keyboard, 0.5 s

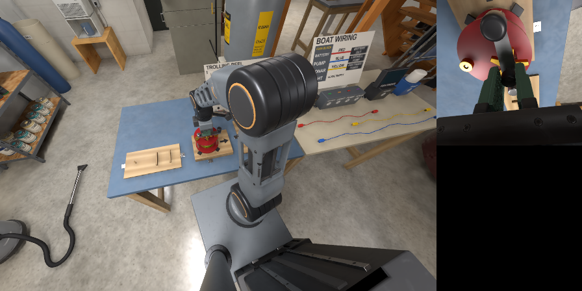R -57 536 413, 0 100 0, 21 0 -98, 19. Base. Head -22 58. Camera 1536, 0 85 53, 100 0 0

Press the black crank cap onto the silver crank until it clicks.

> f17 x19
